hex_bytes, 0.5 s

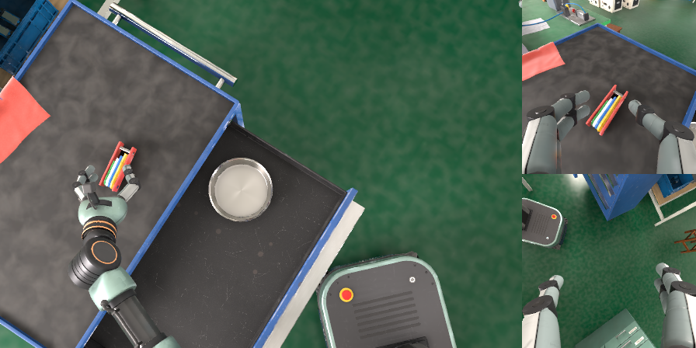R 535 955 378, -36 93 4, -50 -23 84, 126, tips 0 -75 146, 12 74 147, -12 74 147. L -317 1072 131, -11 65 75, 99 1 14, 55, tips 0 37 145, 12 -35 147, -12 -35 147. Camera 2117, -1 99 12, 100 1 0

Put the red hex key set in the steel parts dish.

80180180080080080000080080080080080080080080080074180B926800800800430800866802800794802800794802
